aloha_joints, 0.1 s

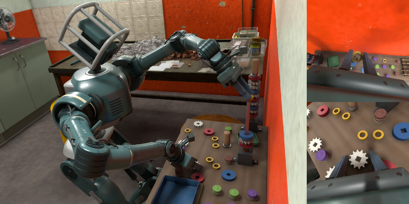R joints 101 46 -124 118 -112 23 24, 446 -72 19, 31 58 -75, 87 -49 -1, 62. L joints 118 11 -100 70 -96 68 54, 637 8 306, 67 -10 -74, -14 -99 0, 28. Torso joints 266. Base. Camera 675 -863 741, -38 80 -46, 92 37 -12
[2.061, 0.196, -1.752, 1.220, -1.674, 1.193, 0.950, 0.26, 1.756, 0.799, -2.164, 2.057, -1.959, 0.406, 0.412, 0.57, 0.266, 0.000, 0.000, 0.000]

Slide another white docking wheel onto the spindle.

[2.044, 0.202, -1.764, 1.245, -1.696, 1.175, 0.975, 0.20, 1.744, 0.798, -2.161, 2.054, -1.975, 0.407, 0.419, 0.42, 0.266, 0.000, 0.000, 0.000]
